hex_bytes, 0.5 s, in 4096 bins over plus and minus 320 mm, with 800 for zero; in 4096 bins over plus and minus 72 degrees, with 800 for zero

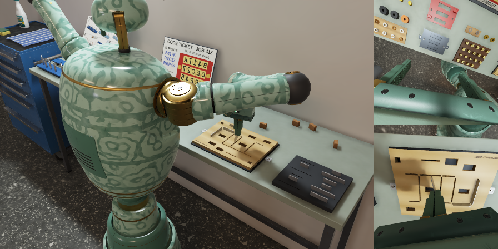R 177 733 1081, 1 100 -1, -90 1 43, 1. L -356 458 1497, 0 100 0, 83 0 -56, 110. Base. Camera 1692, -2 54 84, 100 3 0

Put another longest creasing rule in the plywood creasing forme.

7629108827FC80298AFFF800800800800800800000800800800
